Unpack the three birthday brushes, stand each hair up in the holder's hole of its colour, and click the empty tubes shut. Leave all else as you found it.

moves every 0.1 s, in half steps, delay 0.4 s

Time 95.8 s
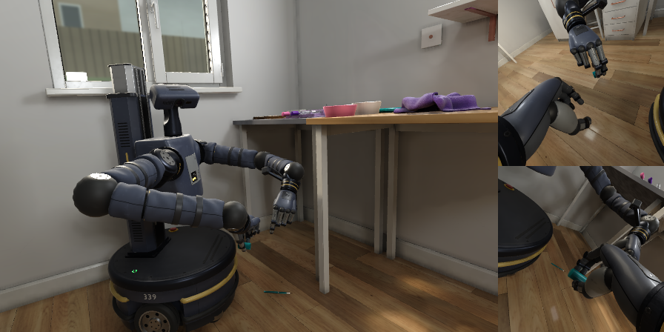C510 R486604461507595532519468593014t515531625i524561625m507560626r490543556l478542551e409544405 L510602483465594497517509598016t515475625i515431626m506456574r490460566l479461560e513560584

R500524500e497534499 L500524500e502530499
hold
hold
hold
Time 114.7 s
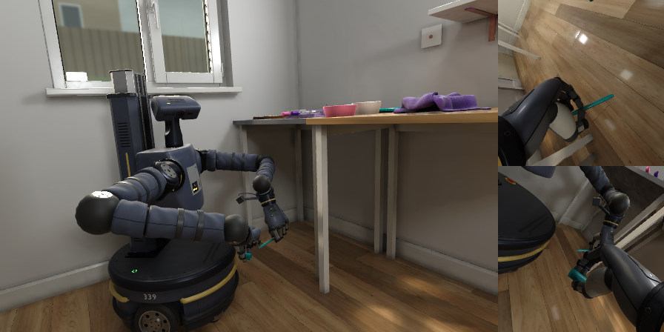C510 R486612461507595532519468593014t516531625i524561625m506559626r490543556l478542551e408552405 L515624510509596525468480593000t518464606i519446608m507456568r490458560l478460554e515563601

R501460502e500460500 L500460500e499460498
R498456501e500456500 L500456500e499458498
R500456500e500456500 L500456500e499456498
R500454500e500454500 L500454500e499454498
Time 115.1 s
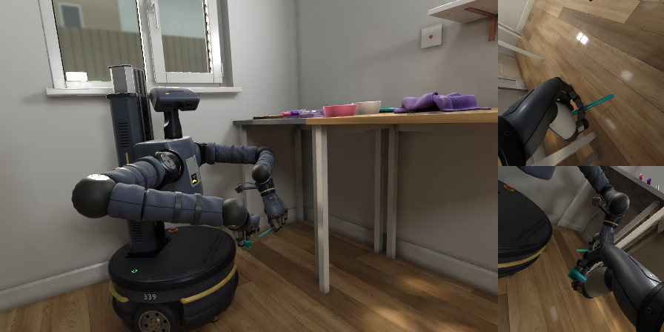C510 R486602461507595532519468593014t516531625i524561625m506559626r490543556l478542551e408543405 L515614511510596525468480593000t518464606i519446608m507456568r490458560l478460554e515554601

R500452500e500454500 L500452500e500454500
R498456501e500456500 L500456500e500456500
R500458500e500458500 L498458501e500458500
R500460500e500458500 L500460500e499458498
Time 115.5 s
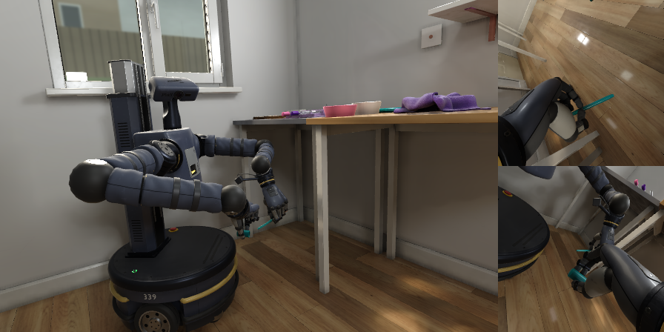C510 R486593461507595532519468593014t516531625i524561625m506559626r490543556l478542551e408533405 L515605510509596525468480593000t518464606i519446608m507456568r490458560l478460554e515545601

R500456500e500456500 L500456500e499456498
R500456500e500454500 L500456500e499456498
R500464500e503456501 L500464500e499460498
R500476500e503468501 L500476500e499470498
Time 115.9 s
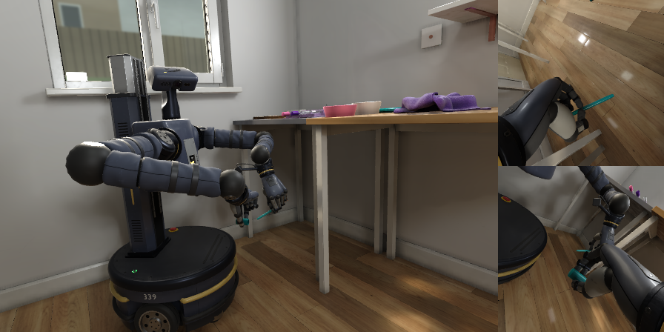C510 R486582461507595532519468593014t516531625i524561625m506559626r490543556l478542551e408524405 L515594510509596525468480593000t518464606i519446608m507456568r490458560l478460554e515535601

R500488500e502486499 L500488500
Re500498500
hold
hold
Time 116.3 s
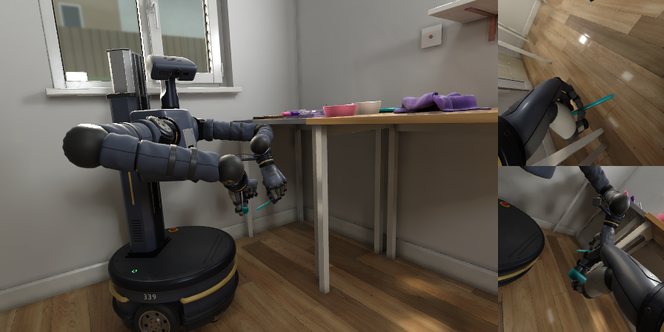C510 R486573461507595532519468593014t516531625i524561625m506559626r490543556l478542551e408514405 L515585510509596525468480593000t518464606i519446608m507456568r490458560l478460554e515526601

hold
hold
R500496500 L500496500
R500492500e500492500 L500492500e500492500
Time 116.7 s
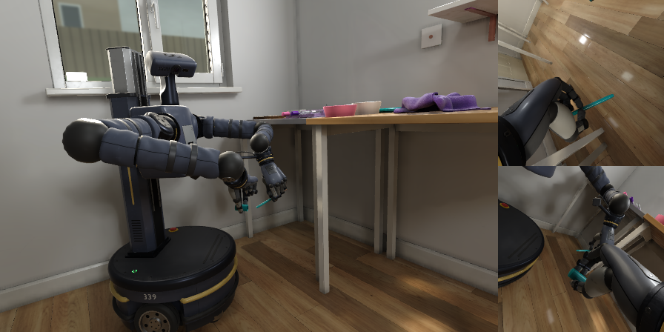C510 R486572461507595532519468593014t516531625i524561625m506559626r490543556l478542551e408513405 L515584510509596525468480593000t518464606i519446608m507456568r490458560l478460554e515524601

R500486500e500484500 L500486500e500484500
R500480500e502478499 L498480501e500478500
R500472500e500472500 L498474501e500474500
R500466500e500466500 L500466500e500466500
R498460501e500460500 L500460500e499460498
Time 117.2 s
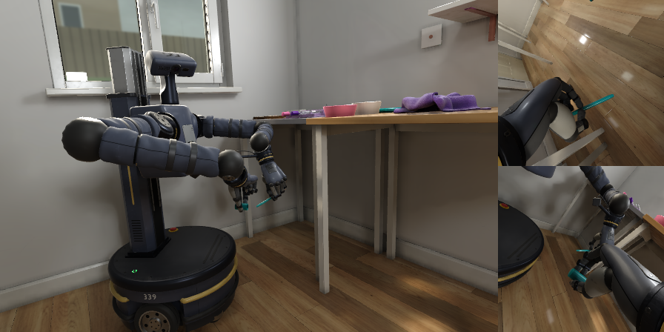C510 R486571461507595532519468593014t516531625i524561625m506559626r490543556l478542551e408512405 L515583510509596525468480593000t518464606i519446608m507456568r490458560l478460554e515524601

R500454500e500456500 L500454500e499456498
R501450502e500452500 L500450500e500452500
R500446500e500450500 L500444500e502448499
R498448501e498454501 L500446500e502452499
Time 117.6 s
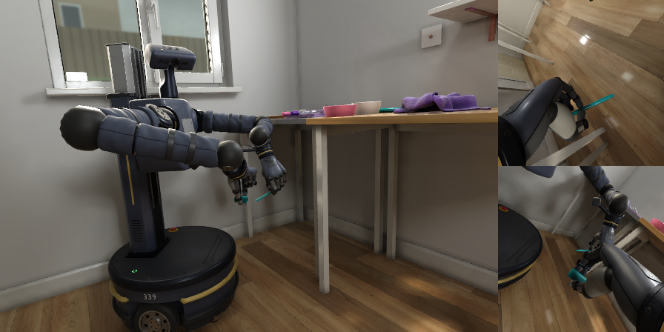C510 R486564461507595532519468593014t516531625i524561625m506559626r490543556l478542551e408506405 L515576510509596525468480593000t518464606i519446608m507456568r490458560l478460554e515518601

R498458501e498462501 L500458500e500462500
R500466500e500466500 L500466500e500466500
R500462500e500464500 L500464500e500464500
R500462500e500464500 L498462501e500462500
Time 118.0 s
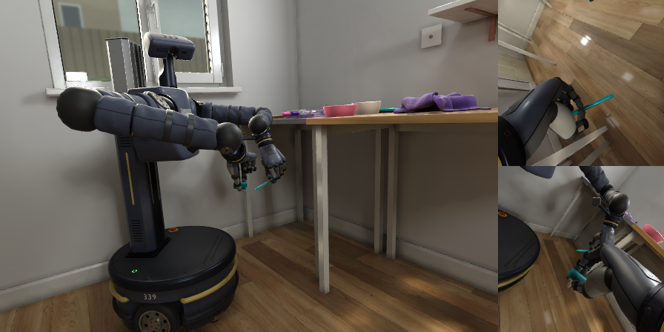C510 R486553461507595532519468593014t516531625i524561625m506559626r490543556l478542551e408496405 L515565510510596525468480593000t518464606i519446608m507456568r490458560l478460554e515508601

R500462500e500464500 L498462501e500464500
R500466500e502464499 L500466500e499466498
R500462500e500460500 L500462500e499462498
R500458500e500458500 L500458500e500456500
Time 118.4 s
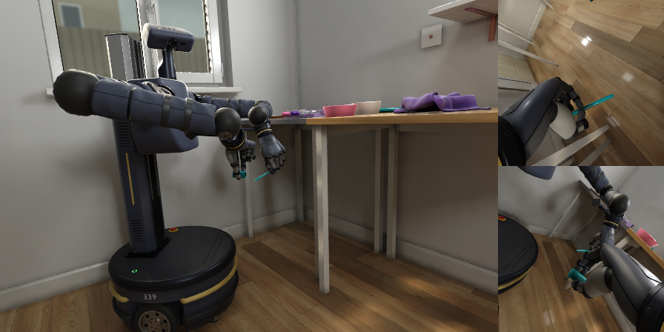C510 R486546461507595532519468593014t516531625i524561625m506559626r490543556l478542551e408488405 L515558510509596525468480593000t518464606i519446608m507456568r490458560l478460554e515499601

R500458500e500458500 L500458500e500456500
R500456500e500458500 L500456500e500458500
R500456500e500458500 L500458500e500458500
R498458501e500458500 L498460501e500458500
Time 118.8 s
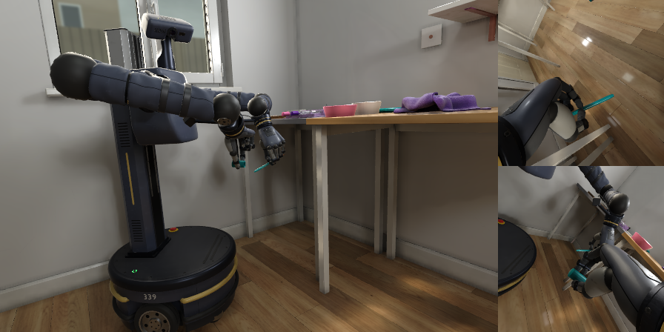C510 R486537461507595532519468593014t516531625i524561625m506559626r490543556l478542551e408480405 L515549510509596525468480593000t518464606i519446608m507456568r490458560l478460554e515491601

R498456501e500458500 L500456500e500458500
R500456500e500458500 L500456500e500458500
R500460500e502458499 L500458500e500458500
R501458502e502456499 L500456500e500456500
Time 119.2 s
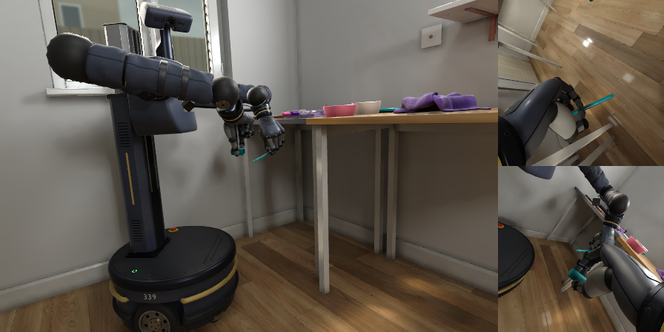C510 R486528461507595532519468593014t516531625i524561625m506559626r490543556l478542551e408471405 L515540510509596525468480593000t518464606i519446608m507456568r490458560l478460554e515482601

R501454502e500454500 L500454500e500454500
R500456500e500454500 L500456500e500456500
R500456500e500454500 L498456501e500456500
R500454500e500454500 L500454500e500454500
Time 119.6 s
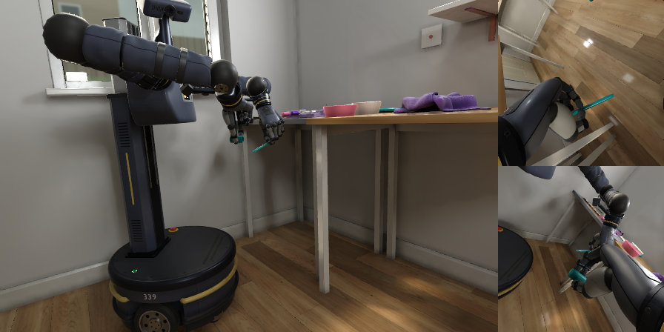C510 R486519461507595532519468593014t516531625i524561625m506559626r490543556l478542551e408461405 L515531510509596525468480593000t518464606i519446608m507456568r490458560l478460554e515473601

R500454500e500456500 L501454502e500454500
R500454500e498456501 L500456500e500456500
R500456500e500456500 L500456500e500456500
R498456501e500456500 L500456500e499456498
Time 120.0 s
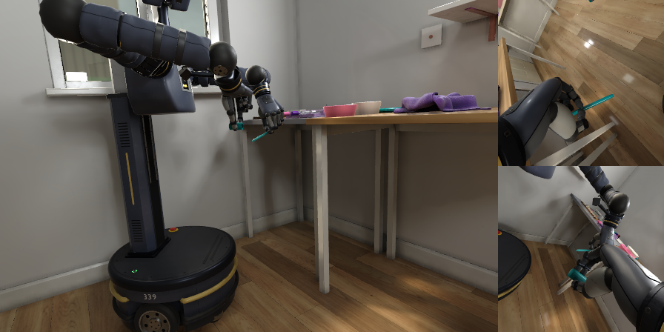C510 R486509461507595532519468593014t516531625i524561625m506559626r490543556l478542551e408452405 L515521510509596525468480593000t518464606i519446608m507456568r490458560l478460554e515463601

R498454501e500456500 L500454500e500456500
R500456500e500456500 L498456501e500456500
R500458500e500456500 L498456501e500456500
R500456500e500456500 L500456500e500456500
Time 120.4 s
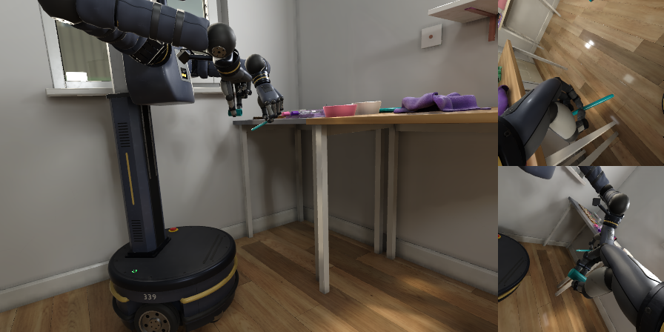C510 R486499461507595532519468593014t516531625i524561625m506559626r490543556l478542551e408442405 L515511510509596525468480593000t518464606i519446608m507456568r490458560l478460554e515453601

R500456500e500456500 L500456500e500456500
R500454500e500456500 L500456500e500456500
R500456500e500456500 L500456500e500456500
R500456500e500456500 L500456500e500456500
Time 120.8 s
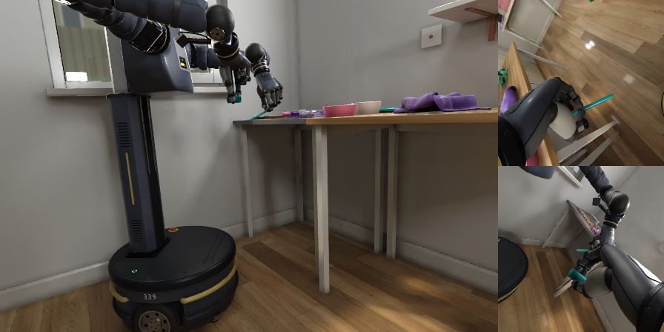C510 R486490461507595532519468593014t516531625i524561625m506559626r490543556l478542551e408432405 L515502510509596525468480593000t518464606i519446608m507456568r490458560l478460554e515444601

R500460500e502456499 L500460500e500458500
R499466503e503458501 L500466500e499462498
R499472503e502466499 L500472500e499468498
R500478500e500476500 L501478502e500476500
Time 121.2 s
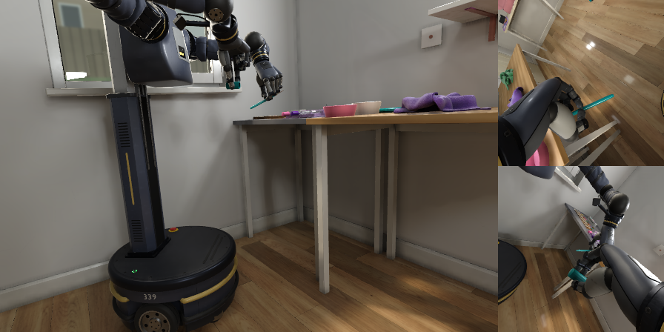C510 R486481461507595532519468593014t516531625i524561625m506559626r490543556l478542551e408423405 L515493510509596525468480593000t518464606i519446608m507456568r490458560l478460554e515434601

R502484499e500486500 L501486502
R500492500 L500492500
Rt500513496i499494498
hold
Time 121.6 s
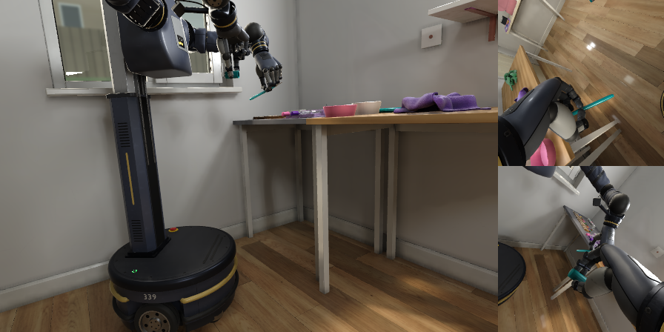C510 R486473461507595532519468593014t516531625i524561625m506559626r490543556l478542551e408414405 L515485510509596525468480593000t518464606i519446608m507456568r490458560l478460554e515426600

hold
hold
B502500504
B506500514
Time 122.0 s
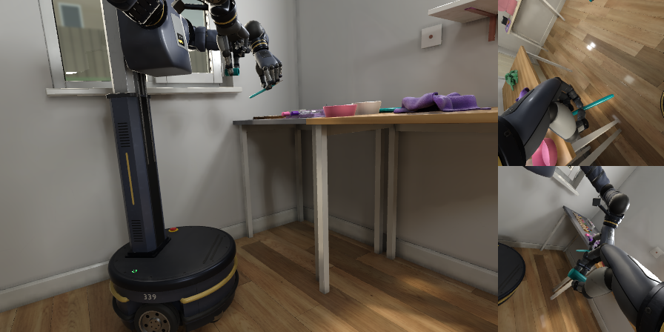C510 R486472461507595532519468593014t515531625i524561625m506560626r490543556l478542551e408412405 L515484510509596525468480593000t518464606i519446608m507456568r490458560l478460554e515424600

B511500529
L505500504 B517501544
R505500504 B522501556
R505500504 B525501564
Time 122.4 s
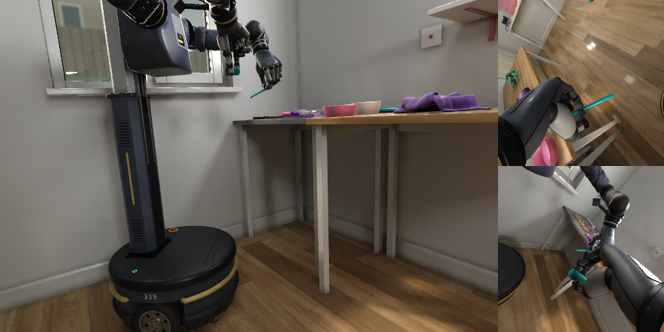C510 R487472462507595532519468593014t515531624i524561625m506560626r490543556l478542551e409412405 L515484511509596525468480592000t518464606i519446608m507456568r490458560l478460554e515424601

B528502570
R501498502 L498500501 B530502575
L499500503500498500500 B530502575
B529502572
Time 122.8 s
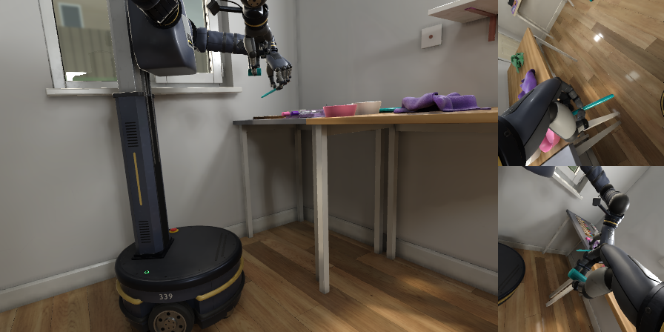C510 R502472471503595532508467594014t515531624i524561625m506560626r490543556l478542551e432412406 L525484523507596526457479588000t518464606i519446608m507456568r490458560l478460554e514424613

Rt502513496 B527502568
B524502560
B520501550
R496498498 B515501537
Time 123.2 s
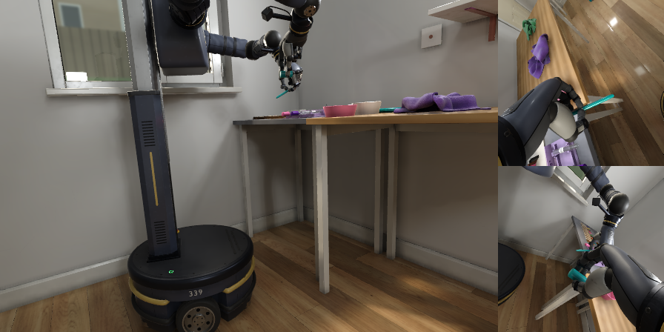C510 R532472496495595532485468593014t515531624i524561625m506560626r490543556l478542551e474413414 L541484552500596526437479575000t518464606i519446608m507456568r490458560l478460554e510424633

L498498497 B509501523
L498498497502502499500 B504501510
R497500495 L497498495
hold
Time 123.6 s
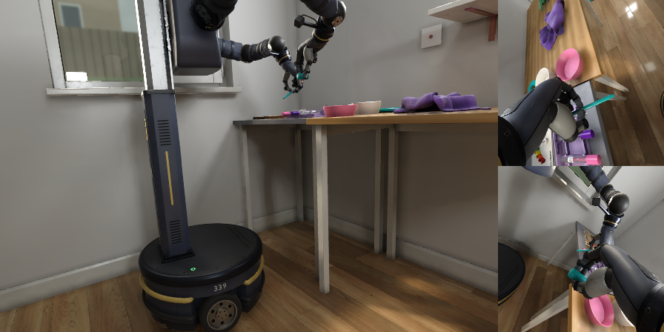C510 R548472517490595531470468590014t515531624i524561625m506560626r490543556l478542551e508413428 L548484574495597526425480563000t518464606i519446608m507456568r490458560l478460554e502424650

R499500498
L501500502
hold
hold
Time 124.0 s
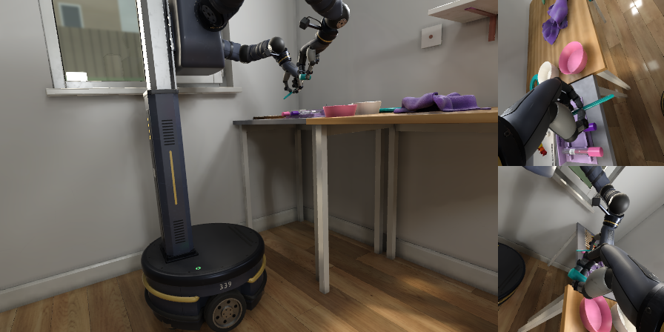C510 R550472520489595530467468589014t515531624i524561625m506560626r490543556l478542551e515413432 L548484577495596526424479561000t518464606i519446608m507456568r490458560l478460554e500424654

hold
L502498513503498498500 B500500500
L505496533508494497500
L510494558514490496500
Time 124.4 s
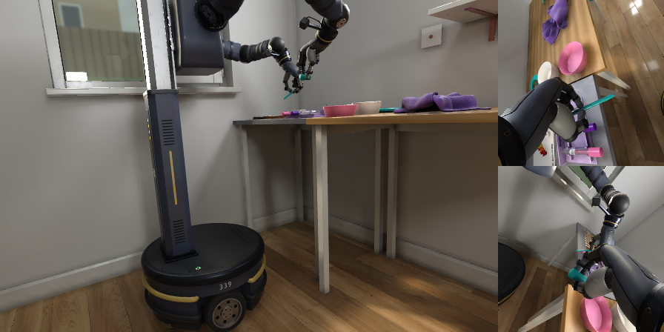C510 R550472520489595530467468589014t515531624i524561625m506560626r490543556l478542551e515412431 L548484577495596526424479561000t518464606i519446608m507456568r490458560l478460554e500424653

L514494579518486495500
L517492594522484493500
L518490601523484492500
L518490601523484492500e478474529
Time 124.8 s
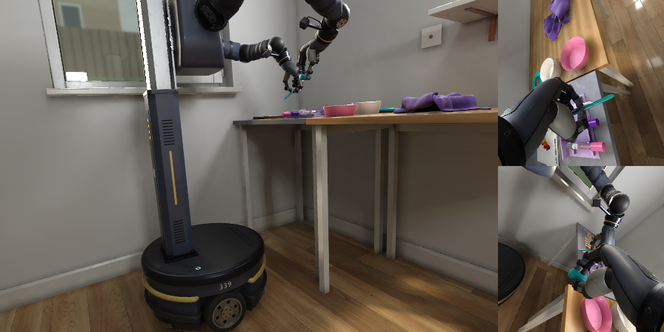C510 R550472520489595530467468589014t515531624i524561625m506560626r490543556l478542551e515412431 L549483582496595530422478558000t518464606i519446608m507456568r490458560l478460554e500423655

L518490601523484492500e479476526
L518490601525482491500e481478522
L519490602526482492500
L519490602524482493500
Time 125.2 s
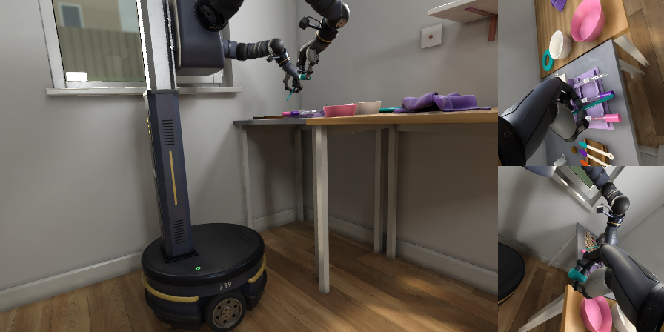C510 R550472520489595530467468589014t515531624i524561625m506560626r490543556l478542551e515412431 L553482603496590544414474545000t518464606i519446608m507456568r490458560l478460554e495420661

L518490601523484492500
L518492601525484491500
L518492601525484491500e487492513
L519492602523482492500e489490509
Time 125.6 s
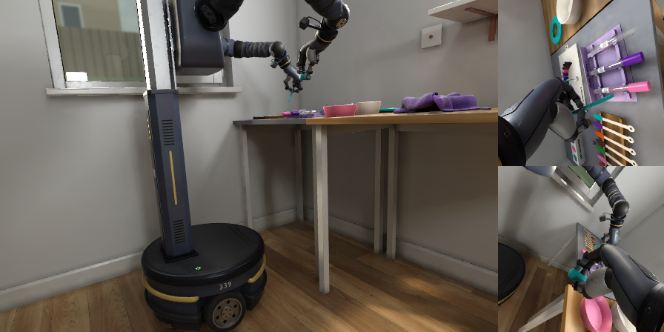C510 R550472520489595530467468589014t515531624i524561625m506560626r490543556l478542551e515412431 L556479623495582557409473530000t518464606i519446608m507456568r490458560l478460554e491415666

L521490601523482492500e491494508
L521490601525484491500e493500507
L519492602525484491500e496502505
L518494601523484492500e500500500
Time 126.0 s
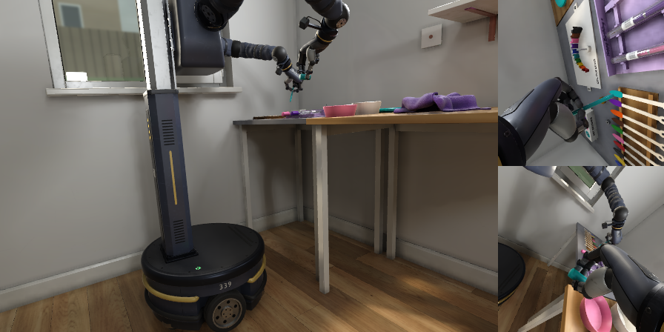C510 R550472520489595530467468589014t515531624i524561625m506560626r490543556l478542551e515412431 L561477648491569572404475512000t518464606i519446608m507456568r490458560l478460554e487413670

L519492602523484492500t501498500i501503498r500500501
L521490601525484491500t501497499i501504497m500500499
L519492602525484491500r500500499l500500499
L518492601523484492500t501496498m500499498l500499499
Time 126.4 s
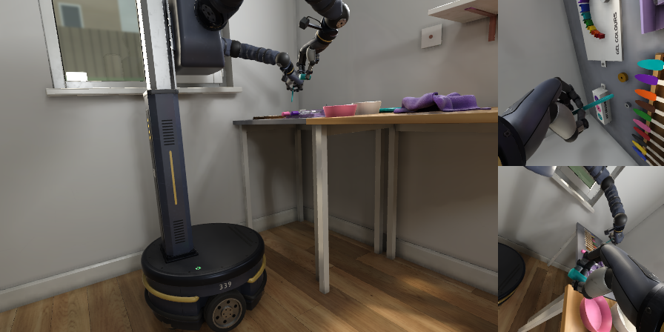C510 R550472520489595530467468589014t515531624i524561625m506560626r490543556l478542551e515412431 L565475670485557581402481495000t518464606i519446608m507456568r490458560l478460554e486413671

L517496599523484492500m500499498r499500498l500499498
L512504590522486493500i501504498e521522481
L503512582520488494500m500500499r500499499
L495524568516490495500
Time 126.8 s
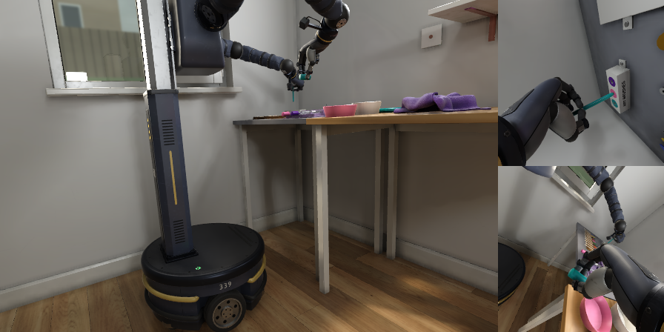C510 R550472520489595530467468589014t515531624i524561625m506560626r490543556l478542551e515412431 L568472690479544587402488482000t518464606i519447608m507456567r490458560l478460554e486415670

L487532557511492495500
Rt502512497m500493497 L486534540508496497500
L490530528506498498500t500497499i500503498
L495522515503498498500t500498499m500500501r500501501l501500501
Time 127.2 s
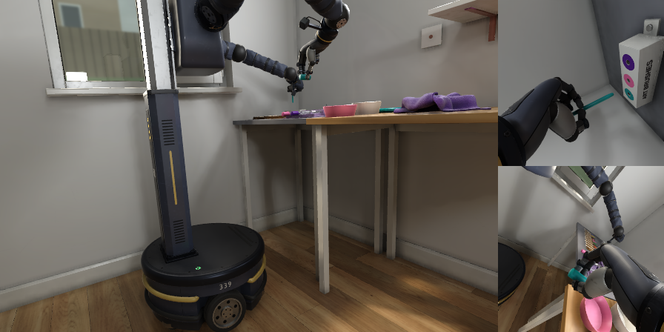C510 R550472520489595530467468589014t515531624i524561625m506560626r490543556l478542551e515413431 L570473712469530590405497469000t518464606i519447608m507456565r490458558l478459552e490420667

L497514507m500500502l501501502
Lr500501502
Lm500500502
hold
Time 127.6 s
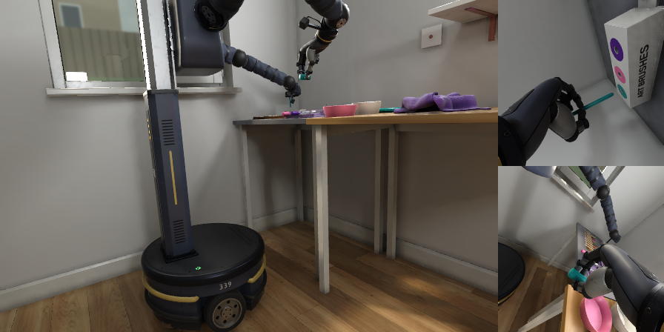C510 R550472520489595530467468589014t516531625i524561625m507559626r490543556l478542551e515413431 L567479720467526591406501465000t518464606i519447608m507456565r490457558l478459552e490426665

hold
L500504500501500504500
L501506502502500506500
L503510501502500506500
L503512501502500506500
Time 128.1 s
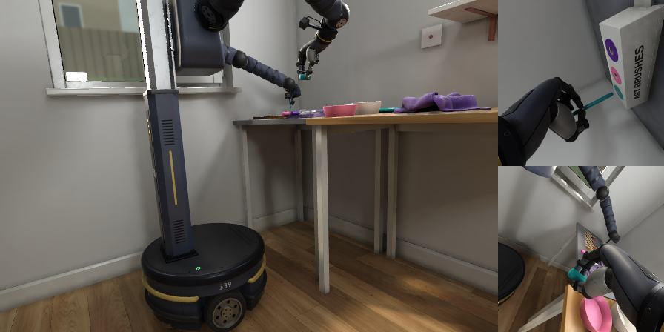C510 R550472520489595530467468589014t516531625i524561625m507559626r490543556l478542551e515413431 L567481721466526591406501465000t518464606i519447608m507456567r490459560l479460554e491428665

L500512500
L498514501
L500518500
L500522500
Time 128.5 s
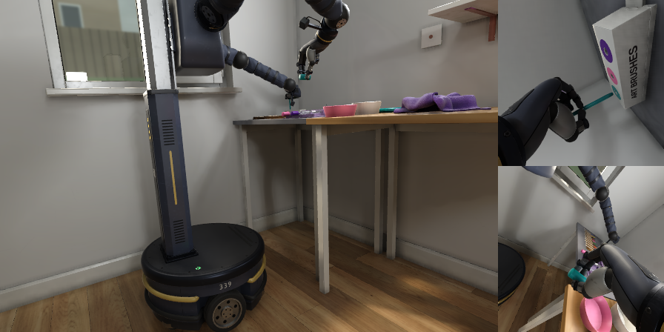C510 R550472520489595530467468589014t516531625i524561625m507559626r490543556l478542551e515413431 L568482721465524591406498465000t518464606i519447608m507456568r490459560l479460554e491429664

L500526500
L500528500
L500524500
L500518500
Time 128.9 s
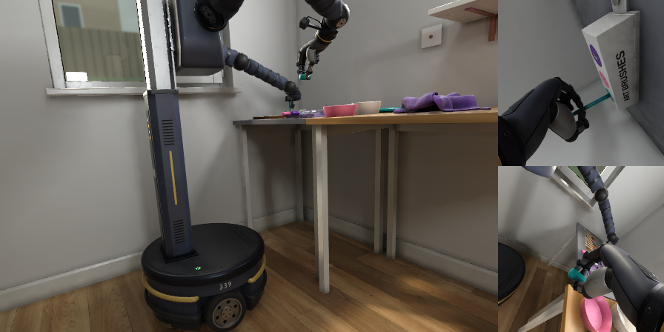C510 R550472520489595530467468589014t516531625i524561625m507559626r490543556l478542551e515413431 L568485721465523591407497465000t518464606i519447608m507456568r490459560l479460554e492432662

L500510500
L500502500
hold
hold
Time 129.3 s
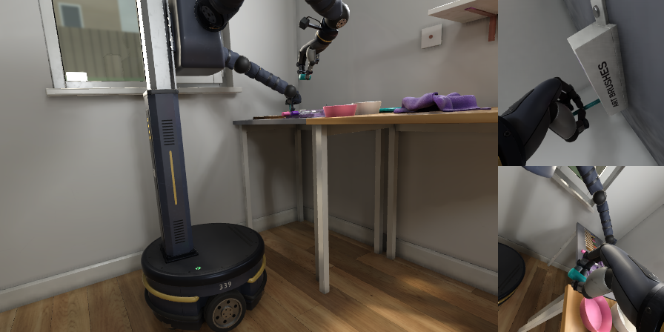C510 R550472520489595530467468589014t516531625i524561625m507559626r490543556l478542551e515413431 L568490721465523591407497465000t518464606i519447608m507456568r490459560l479460554e493436659

Lt500498501i500501501
Lt501504507i498490511m500501501r500500501
Lt500522517i496470518m500500502r500500502l500500501
Lt497541517i495455514m500499503r500501504l500500502
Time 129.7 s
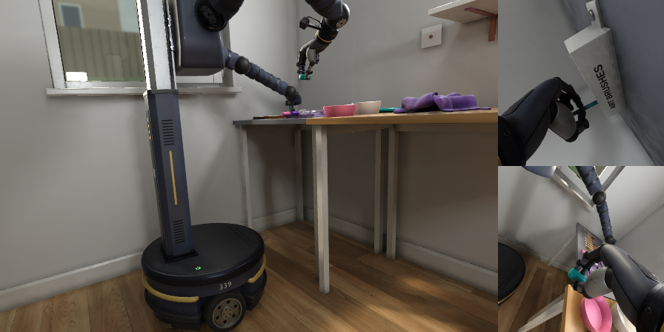C510 R550472520489595530467468589014t516531625i524561625m507559626r490543556l478542551e515413431 L568492721465523591406497465000t518464606i519447608m507456568r490459560l479460554e494437658

Lt499540509i499460504m500500506r500501505l500500503
Lt498527500i500479498r500501503l500500503
Rt500512497m499494497 Lt498512498i501492498r500500502
Ll500500502
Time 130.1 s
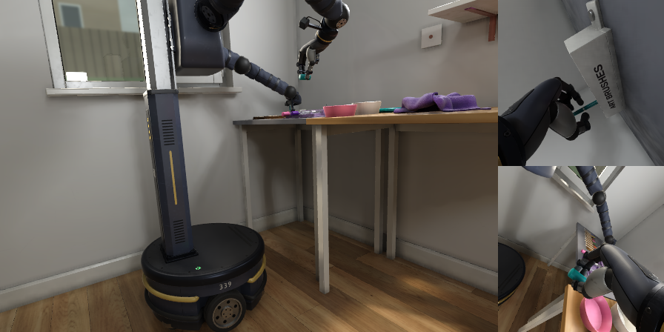C510 R550472520489595530467468589014t516531625i524561625m507559626r490543556l478542551e515413431 L568492721465523591406497465020t519476619i516427624m507456569r490459561l479460555e494437658

hold
Ll500501501
hold
hold
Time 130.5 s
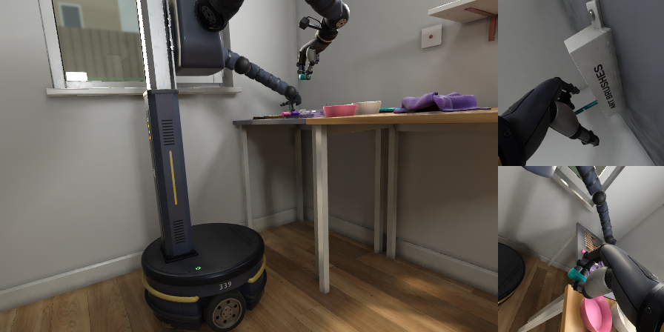C510 R550472520489595530467468589014t516531625i524561625m506559625r490543556l478542551e515413431 L568492721465523591406497465067t516510624i515399625m507456574r491460565l479460558e494437658

Lt500492501i500504501
Lt500484501i500512501
Lt500485501i500512501
Lt500488500i500508499
Lt500487500i500509499
Lt500486500i500511500
Lt500487500i500513500
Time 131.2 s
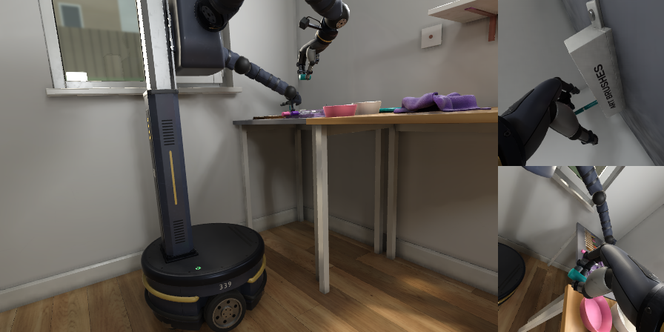C510 R550472520489595530467468589014t515530625i524561625m506559625r490543556l478542551e515413431 L568492721465523591406497465065t515508624i515399625m507456574r491460566l478461559e494437658

Lt500490500i500512500
Lt500491500i500512500
Lt500500499i500503500m500500499
Lt501495499i501507499m500500497r499500497l501499498
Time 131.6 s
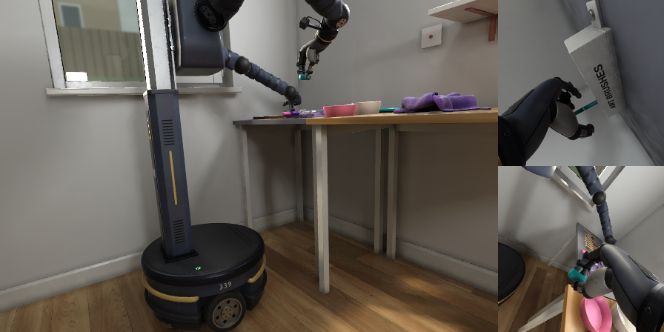C510 R550472520489595530467468589014t515530625i524561625m506559625r490543556l478542551e515413431 L568492721465523591406497465037t515488624i515415625m507456574r491460566l478461559e494437658

Lt500501500i500501500m499500500r499500500l501500500
Lt500497500i500505499m499500500
Lt500500501i500501501m500500502r500500502
Lt500498500i500502500m500500501
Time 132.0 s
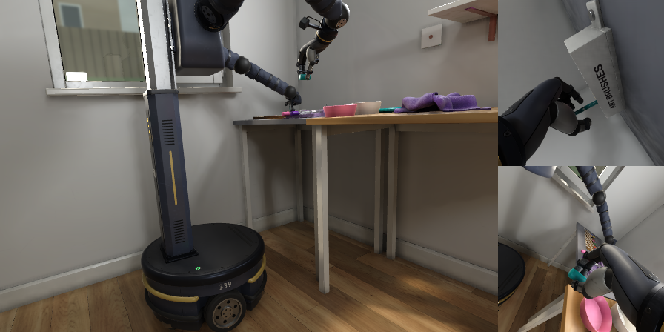C510 R550472520489595530467468589014t515530625i524561625m506559625r490543556l478542551e515413431 L568492721465523591406497465019t515477624i515429625m507456574r491460566l478461559e494437658

Lt500494499i500506499m500500498r500500498l500500498
L499500498t500499500i499500500m500500501r500500501l500500501
Rt500513496m500495498 L502498492m500500501r500500501l500500501
L506496484r500500501l500500501
L514492467498502501500i500499500e507486493
